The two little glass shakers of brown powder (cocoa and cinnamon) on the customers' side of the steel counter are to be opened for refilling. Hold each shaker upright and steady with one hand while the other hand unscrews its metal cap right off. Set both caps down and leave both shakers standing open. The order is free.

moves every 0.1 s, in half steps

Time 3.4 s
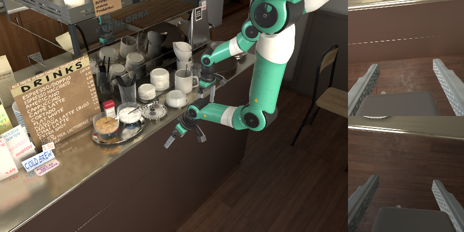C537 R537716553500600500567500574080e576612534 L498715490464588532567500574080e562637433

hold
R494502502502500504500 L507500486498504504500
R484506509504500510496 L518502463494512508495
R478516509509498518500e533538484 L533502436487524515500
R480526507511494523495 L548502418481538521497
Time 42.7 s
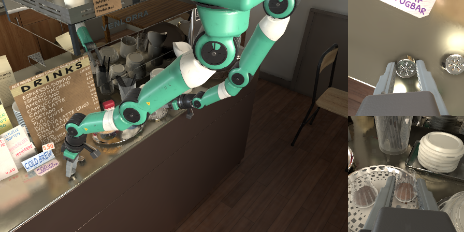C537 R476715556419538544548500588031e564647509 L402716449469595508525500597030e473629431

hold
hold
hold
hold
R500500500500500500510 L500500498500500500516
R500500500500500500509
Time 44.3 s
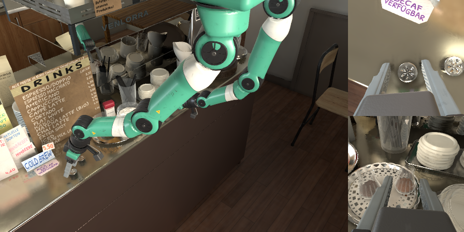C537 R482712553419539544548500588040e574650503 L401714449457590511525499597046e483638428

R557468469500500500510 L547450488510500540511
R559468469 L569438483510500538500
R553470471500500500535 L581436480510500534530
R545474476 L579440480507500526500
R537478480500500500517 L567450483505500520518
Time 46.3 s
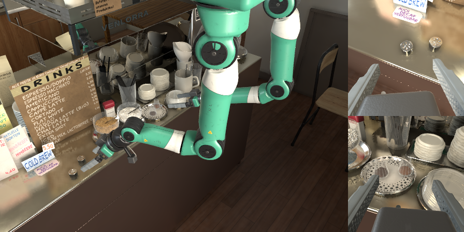C537 R498702544419539544548500588080e596650491 L424696444431570518525500597079e525651418

done
